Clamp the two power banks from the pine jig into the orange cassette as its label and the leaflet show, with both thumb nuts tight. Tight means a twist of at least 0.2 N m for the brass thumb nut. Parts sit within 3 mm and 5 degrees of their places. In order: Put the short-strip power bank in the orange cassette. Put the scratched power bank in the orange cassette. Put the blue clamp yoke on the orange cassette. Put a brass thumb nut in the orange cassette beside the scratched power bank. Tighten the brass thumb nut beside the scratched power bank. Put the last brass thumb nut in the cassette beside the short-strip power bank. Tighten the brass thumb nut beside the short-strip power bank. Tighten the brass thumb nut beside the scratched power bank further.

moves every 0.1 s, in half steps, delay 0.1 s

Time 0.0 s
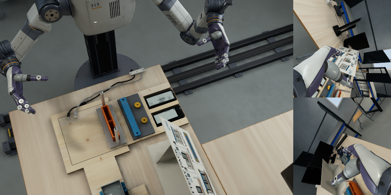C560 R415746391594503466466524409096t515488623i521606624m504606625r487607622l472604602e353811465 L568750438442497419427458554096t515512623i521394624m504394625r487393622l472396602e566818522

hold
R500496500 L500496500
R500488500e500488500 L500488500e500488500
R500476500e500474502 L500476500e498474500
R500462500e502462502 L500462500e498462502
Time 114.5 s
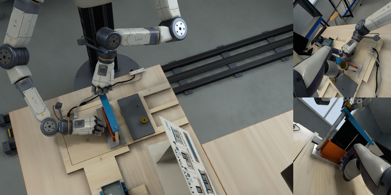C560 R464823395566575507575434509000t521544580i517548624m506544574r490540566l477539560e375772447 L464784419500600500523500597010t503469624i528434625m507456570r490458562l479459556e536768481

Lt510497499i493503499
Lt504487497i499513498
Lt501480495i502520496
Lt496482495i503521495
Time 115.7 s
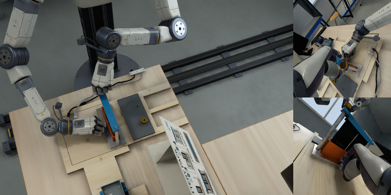C560 R464823395566575507575434509000t521544580i517548624m506544574r490540566l477539560e375772447 L463784419500600500523500597006t506467624i524436625m507456570r490458562l479459556e536768481

L502504496t497498500i503503500
Lt497501500i505500500
Lt496503500i504498499
Lt500504500i501497499
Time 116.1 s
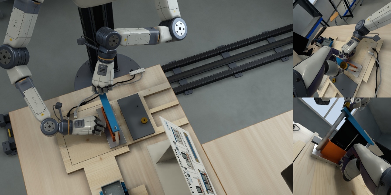C560 R464823395566575507575434509000t521544580i517548624m506544574r490540566l477539560e375772447 L464784419500600500523500597003t501464624i530438626m507456570r490458562l479459556e536768481

Lt506507500i494494500
Lt513508500i487493500
Lt516506500i485494500
Lt512501499i490500499
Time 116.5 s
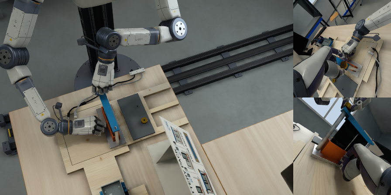C560 R464823395566575507575434509000t521544580i517548624m506544574r490540566l477539560e375772447 L464784419500600500523500597012t506471624i525432625m507456570r490458562l479459556e536768481

Lt506491498i496509498
Lt502482496i501518496
Lt501480495i503521495
Lt496482495
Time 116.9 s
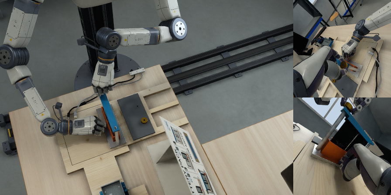C560 R464823395566575507575434509000t521544580i517548624m506544574r490540566l477539560e375772447 L464784419500600500523500597010t518469624i515432624m507456570r490458562l479459556e536768481

Li504520494
Lt496481494i504521493
Lt498480494
Lt500479494i503521493
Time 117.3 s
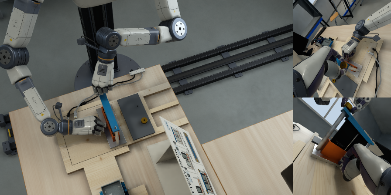C560 R464823395566575507575434509000t521544580i517548624m506544574r490540566l477539560e375772447 L463784419500600500523500597009t513469624i518433625m507456570r490458562l479459556e536768481

Lt501478494i502521493
Lt503478495i501522493
Lt505478495i498521493
Li496520493
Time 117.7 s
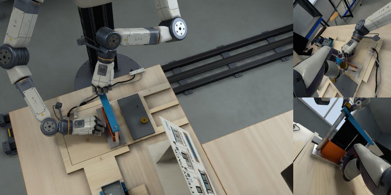C560 R464823395566575507575434509000t521544580i517548624m506544574r490540566l477539560e375772447 L463784419500600500523500597004t505465624i526437625m507456570r490458562l479459556e536768481

Lt497500500i503501500
Lt496503500i504498500
Lt497504500i502497500
Lt503506500i497494500
